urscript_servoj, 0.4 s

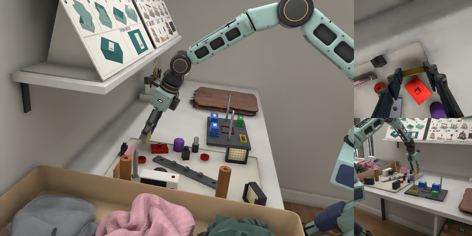R joints -15 51 10 77 -15 33 12, 683 243 69, 33 11 -94, 32 -95 0, 50. Torso joints 336. Base. Camera 81 995 530, 50 -78 -38, -82 -57 9
servoj([-0.2583, 0.8837, 0.1690, 1.3408, -0.2559, 0.5766, 0.2062])
rq_move(162)
set_torso([0.336])
set_base([0.000, 0.000, 0.0000])

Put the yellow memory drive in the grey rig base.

servoj([-0.0753, 0.6601, 0.2616, 1.6295, -0.2213, 0.5455, 0.0369])
rq_move(182)
set_base([0.000, 0.000, 0.0001])
